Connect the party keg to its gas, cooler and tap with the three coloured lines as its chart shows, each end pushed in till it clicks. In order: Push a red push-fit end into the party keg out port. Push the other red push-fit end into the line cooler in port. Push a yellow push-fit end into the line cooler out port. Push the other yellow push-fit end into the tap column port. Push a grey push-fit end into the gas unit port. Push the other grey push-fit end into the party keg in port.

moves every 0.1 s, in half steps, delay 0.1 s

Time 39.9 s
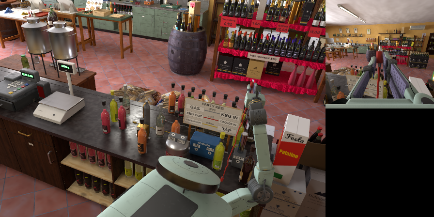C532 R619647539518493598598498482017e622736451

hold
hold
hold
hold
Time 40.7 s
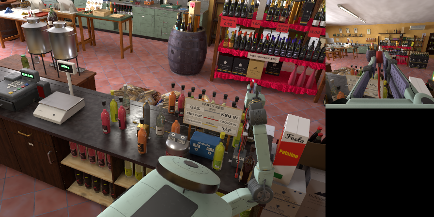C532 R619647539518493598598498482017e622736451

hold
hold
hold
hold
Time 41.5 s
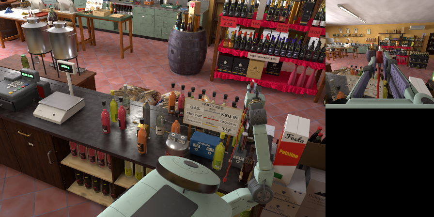C532 R619647539518493598598498482017e622736451

hold
hold
hold
hold
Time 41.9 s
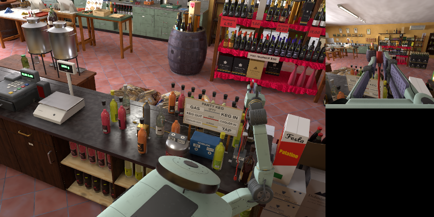C532 R619647539518493598598498482017e622736451

hold
hold
hold
hold
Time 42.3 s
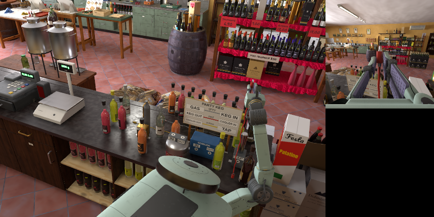C532 R619647539518493598598498482017e622736451

hold
hold
R486504504
R471510510503498501500
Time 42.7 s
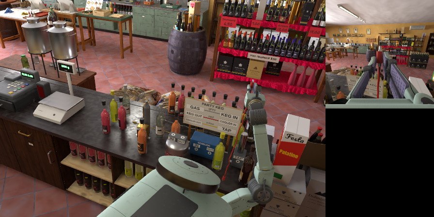C532 R619647539518493598598498482017e622736451

R444520517504498499500
R423528524506496498500
R404538529505496497500
R400546530503496493500e503512519
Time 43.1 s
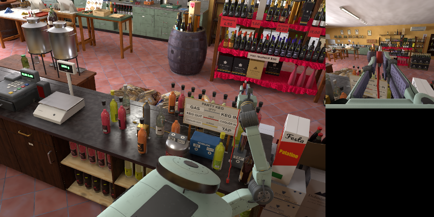C532 R608651542516490598599499484017e623739452

R400552530502498492500
R402556529500500488500
R403560528497500485500
R407564525494500480500
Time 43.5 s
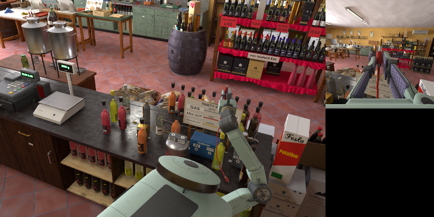C532 R587662549515487598598493484017e623740455

R411570525491502475500
R414574525489506469500e487480516
R416580524486508461500e483488543
R423584524484508453500e480502568
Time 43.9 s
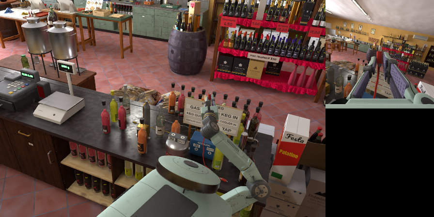C532 R568676554515490598595475483017e621737457

R430586524478510445500e475506579
R434588527474512435500e467502581
R443582526471514430500e463494572
R452578525469512427500e462490563
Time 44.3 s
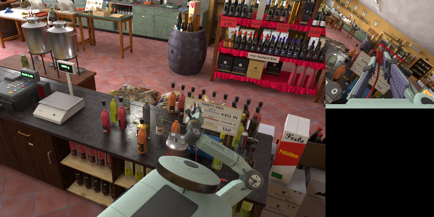C532 R553694559520497598576437483017e616738473

R462572522467510428500e466484544
R468570524465510425500e465480535
R477562523464508428500e467486534
R481558522463506426500e468486531
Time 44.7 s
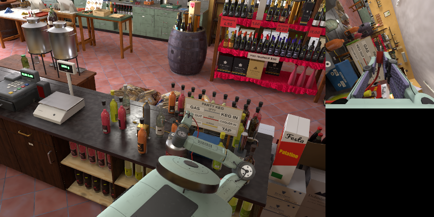C532 R544710564529506596532405497017e609735483

R484554523462504427500e469488530
R487554523460504428500e469492533
R492552524458504429500e469492530
R495548525458502432500e472498530
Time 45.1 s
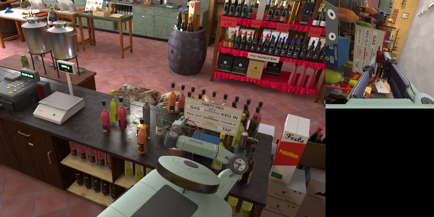C532 R541722569538514591480405523017e602733490

R497546524456498433500e471492521
R498546526453496433500e473498525
R499546527452496431500e473494520
R500548529453494435500e474506526
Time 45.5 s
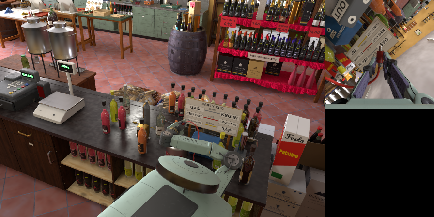C532 R540732575547521586439438549017e596732495

R500546529453492440500e475502521
R500542526455492446500e479506523
R500530519466494460500e485512522
R500520512477496477500e494512516
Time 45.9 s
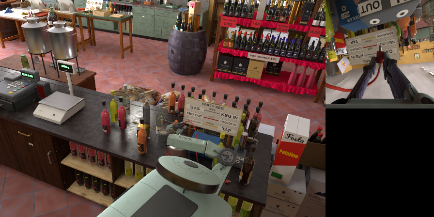C532 R540741581554526580420489558017e591732500

R500510507
R501502502496498498500
hold
hold
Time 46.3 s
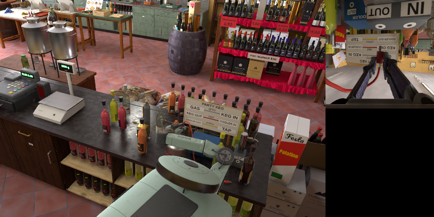C532 R540744582556529578418503557017e590734502

hold
hold
hold
hold
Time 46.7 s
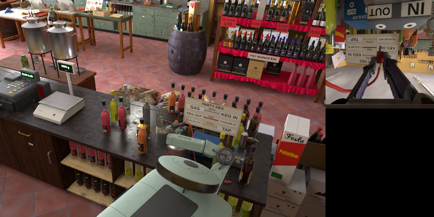C532 R540744582555529578418503557017e590734502

R500514500
R499528498501500497500
R499534498
R500532500499500498500
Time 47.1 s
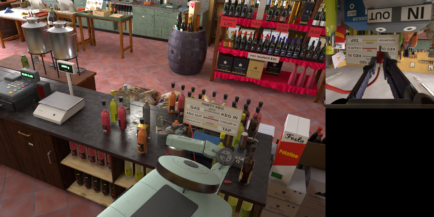C532 R540747582555528578418504557017e591734502

R500528500
R500524500
R500520500
R500516500
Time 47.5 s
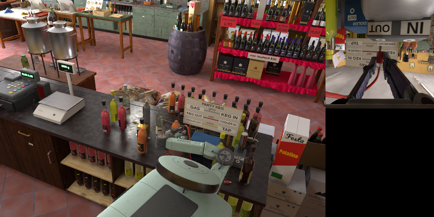C532 R540753582556528578418505557017e591736503

R500514500
R500512500
R500512500e502512506
R500512500
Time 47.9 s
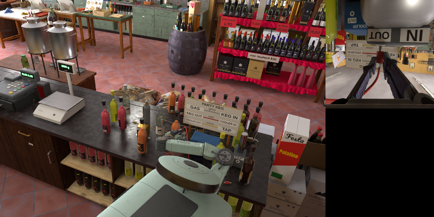C532 R540756582556528578418505557017e591737504

hold
hold
hold
R500510500496500501500
R498516501
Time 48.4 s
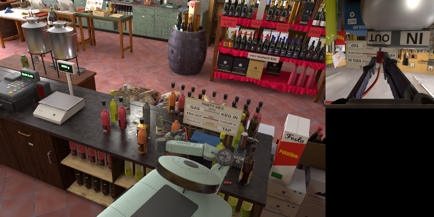C532 R540757582556528578418505557017e591738504

R499522503
R499522503497500502500
R501524502
R499526503492498503500
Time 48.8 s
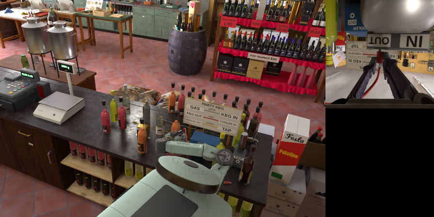C532 R540759582556527578418505557017e591739505

hold
R501518502494500502500
hold
hold
R501510502496500501500
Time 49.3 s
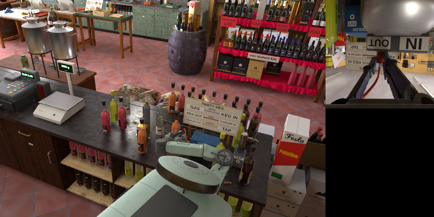C532 R540760582556528578418505557017e591739505

R500504500498500501500
R500500500500500500500
R500496500502500499500
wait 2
R500496500502500499514
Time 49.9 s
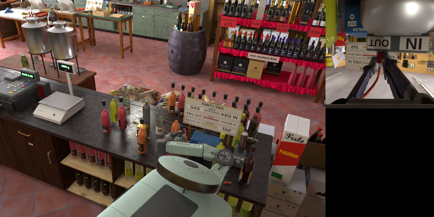C532 R540760582556528578418505557017e591739505

hold
hold
hold
hold
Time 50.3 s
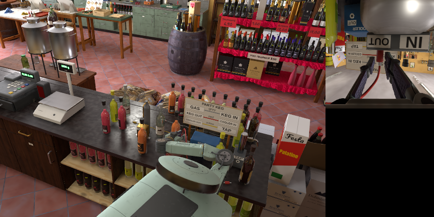C532 R540759582556527578418504557030e591739504

hold
hold
hold
R490500488498500501500
R478500474497500502500
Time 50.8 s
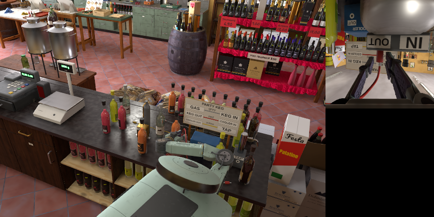C532 R540759582556527578418505557031e591739504

R456502452494500506500
R438508435490502511500e463482513
R431524421484500520500e460470505
R432536411477498530508e473474499
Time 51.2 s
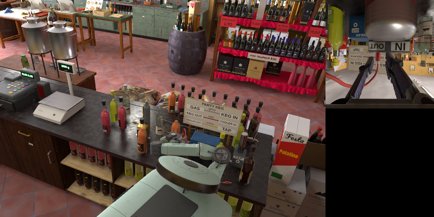C532 R530761571554535577418502557031e587737506

R453538399473496539500e507500496
R477536388471496548500e542520487
R511526385471496550500e579522460
R536518388474498551500e603522430
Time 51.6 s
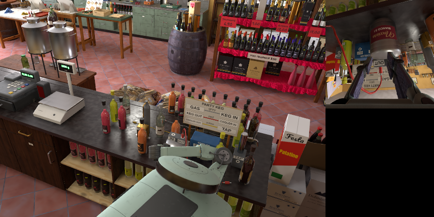C532 R522768549537561570417489554039e587735505

R561512396477500549500e620526399
R577508406478506543500e624534380
R591508421479510538500e616540359
R602512433481514534500e603550344
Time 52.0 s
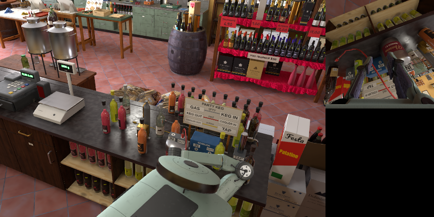C532 R535770528515580559424471558039e610741486

R610516452483520528500e579554347
R617522466482524524500e558554354
R619528481480528518500e536534359
R617532492482530512500e518522385
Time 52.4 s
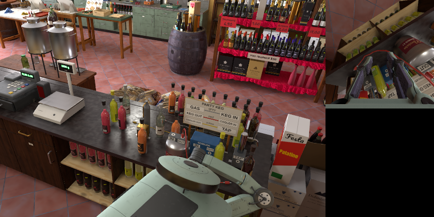C532 R558774519506588547440465572039e628752455

R619538506483532507500e511524421
R615542515483532504500
R611548527484534498500e499500469
R606552533487536494500e491470475
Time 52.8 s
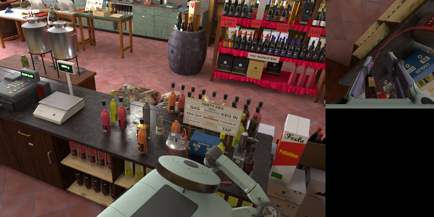C532 R582782521510594534459473587039e631758437

R604554542489536490500e491468497
R600556547490534488500
R591556551491532487500
R575552549494530487500
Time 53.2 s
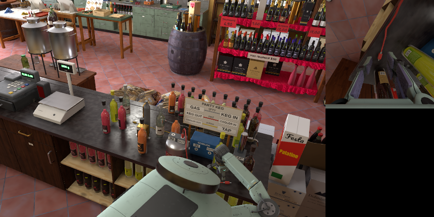C532 R603794530522595521481483597039e630753436

R551538538497522488500
R531524525499512491500
R513512513501506494500
R503504505
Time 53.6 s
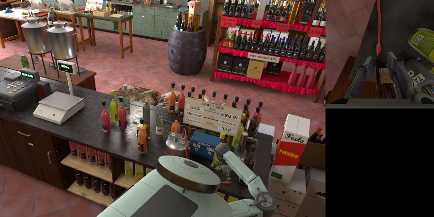C532 R613801536531594514494487599039e629752444

hold
hold
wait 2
R500504500500502500489
R499512498500504500500
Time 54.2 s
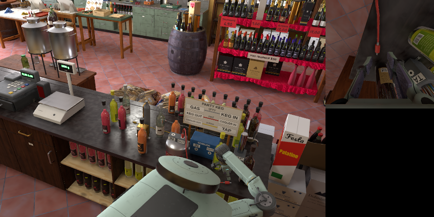C532 R613801537531594515494486599039e629752445

R498524497500506500500
R498534497499508498500
R497542499499508498500
R497548502
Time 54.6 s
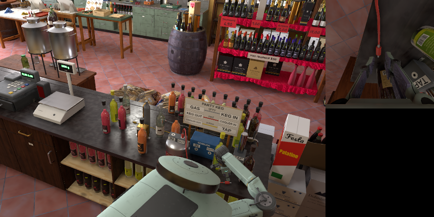C532 R613806536532594513498486599028e630754445

R498546504
R498538504
R499526503
R498518501
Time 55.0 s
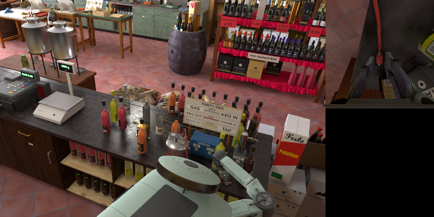C532 R612815537533594513501487599028e631757447

hold
hold
hold
R500500500500500500472
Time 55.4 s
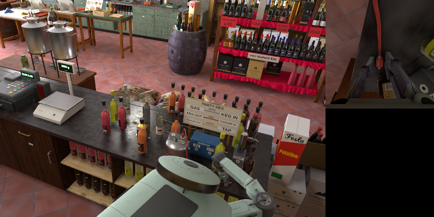C532 R612817537533594513500486599028e631758448

hold
hold
hold
hold
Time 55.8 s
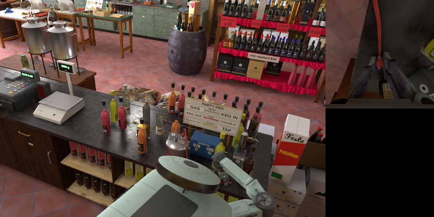C532 R612818537533594513500487599017e631758448

hold
hold
hold
R498486501
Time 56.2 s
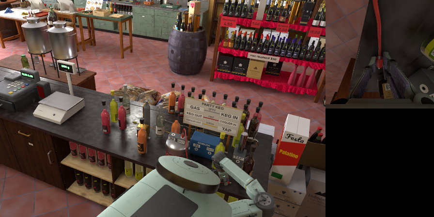C532 R612818537533594513500487599016e631758448

R492468503502498499500
R468448509503486498500
R440438518506470498500
R416444536511454498500
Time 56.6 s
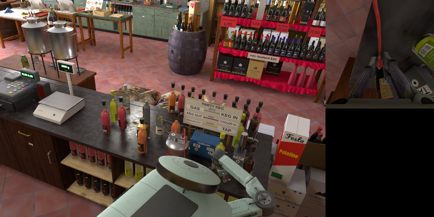C532 R608810538533593517493485599016e630755448

R404462551511448498500e496502538
R397476570512442500500
R402486581512442504500
R411494590512442507500
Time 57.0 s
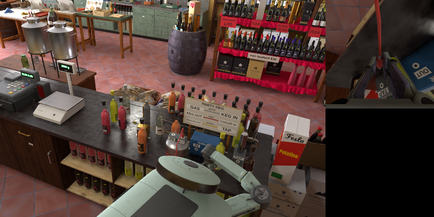C532 R588802550524591535457478587016e628754456

R418498597510442508500
R429504604508442509500
R440506609507442510500
R459510608504446509500
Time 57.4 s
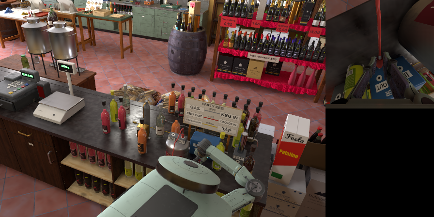C532 R571802571502589545427470561016e626760471

R473514601501452509500
R492514575502472506500
R503510548502488503500
R507506522
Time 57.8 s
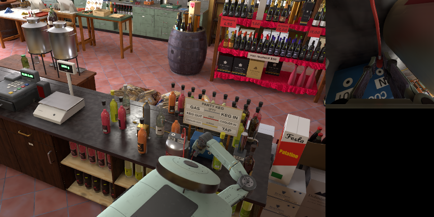C532 R566804589484589543414466538016e621768485

hold
hold
hold
hold
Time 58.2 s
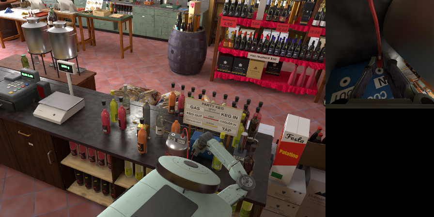C532 R567805591484588544414466538016e620769486

hold
hold
hold
R503500505500498500500
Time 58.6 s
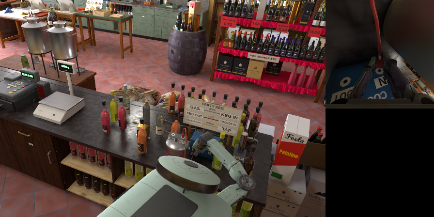C532 R567805591484588544414466538016e620769486

R505500511499496498500
R505502511
R504502509501498497500
R504500509
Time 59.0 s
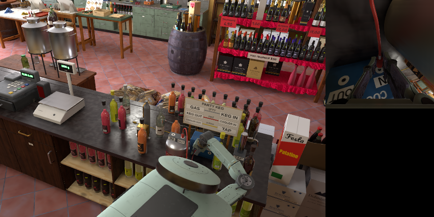C532 R568805592484589543413466536016e619769488

R505498511
R506500513
R505500511
hold
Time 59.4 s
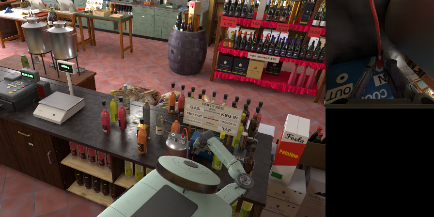C532 R569805594484589543413467536016e618769489

hold
hold
R507500510
R510500515503502501500
R511500517504502499500
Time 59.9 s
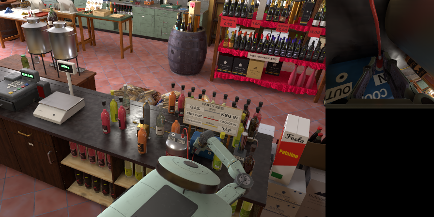C532 R569805595484589543413467535016e618769489

R512502518
R513502520505504497500
R513502520
R513502516
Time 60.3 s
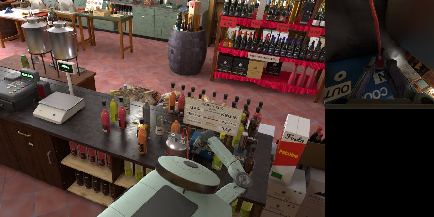C532 R570805597484589543413467536016e617769490

hold
hold
R508500509502502499500
R504500502
R500500500500500500500
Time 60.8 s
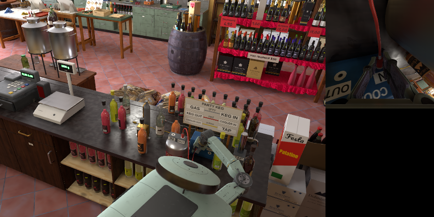C532 R570805597484589543413467536016e617769491

R499498498
hold
hold
R499500498500500500514
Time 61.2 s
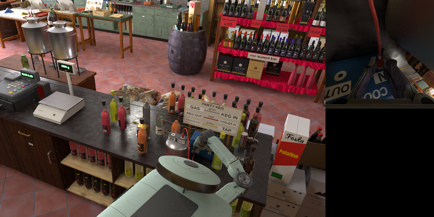C532 R570805597484589543413467536016e617769490

hold
hold
hold
hold
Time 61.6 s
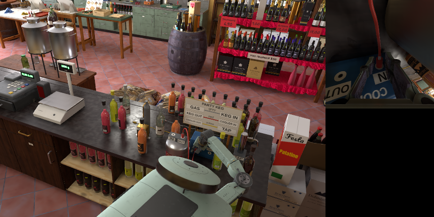C532 R569805596484589543413467536030e617769490

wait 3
R503488491
R507472478
R513448458498502501500
R520430439496502501500e520472458
